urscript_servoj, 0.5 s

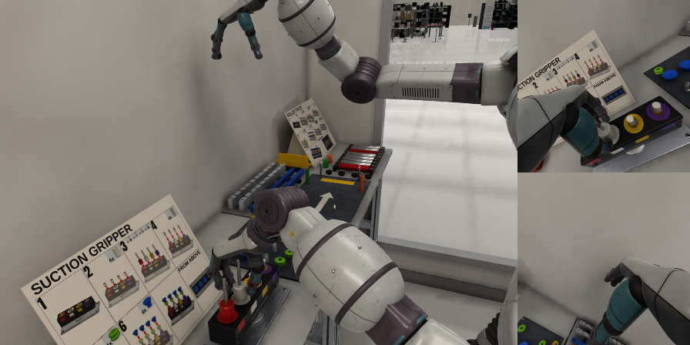R joints 97 11 -34 76 33 -111 31, 836 -53 583, 0 0 -100, 100 0 0, 119, tips 21 -14 152, 30 130 154, 6 130 155. L joints 24 46 -5 116 37 -81 25, 625 394 114, -1 -1 -100, -100 -5 1, 31, tips 21 -33 153, 34 -84 155, 9 -84 154. Torso joints 543. Base. Camera 261 1032 670, 40 -84 -36, -91 -42 -4
servoj([1.6917, 0.1842, -0.5971, 1.3208, 0.5801, -1.9314, 0.5485]) # right
rq_move(0) # right
set_thumb([0.021, -0.014, 0.152]) # right
set_index([0.030, 0.130, 0.154]) # right
set_middle([0.006, 0.130, 0.155]) # right
servoj([0.4130, 0.8073, -0.0932, 2.0260, 0.6448, -1.4153, 0.4445]) # left
rq_move(189) # left
set_thumb([0.021, -0.033, 0.153]) # left
set_index([0.034, -0.084, 0.155]) # left
set_middle([0.009, -0.084, 0.154]) # left
set_torso([0.543])
set_base([0.000, 0.000, 0.0000])

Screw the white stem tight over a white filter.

servoj([1.6915, 0.1835, -0.5979, 1.3229, 0.5795, -1.9327, 0.5498]) # right
servoj([0.5141, 0.6229, -0.1824, 2.0459, 0.1434, -1.8390, 1.0128]) # left
rq_move(231) # left
set_thumb([0.021, -0.035, 0.154]) # left
set_index([0.034, -0.076, 0.155]) # left
set_middle([0.009, -0.079, 0.155]) # left
set_base([0.000, 0.000, 0.0001])
